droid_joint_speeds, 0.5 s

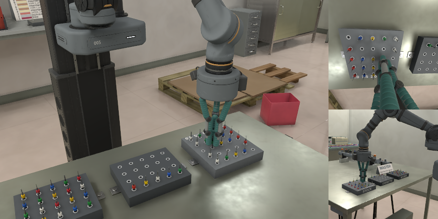R joints 13 -27 57 85 -11 45 -35, 629 75 52, -1 0 -100, 61 -79 0, 6. Torso joints 794. Camera 1087 -406 484, -73 51 -46, 58 81 -1

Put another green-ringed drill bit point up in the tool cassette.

[0.12, 0.03, -0.25, 0.11, -0.05, 0.16, -0.20, 1.00, 0.000]
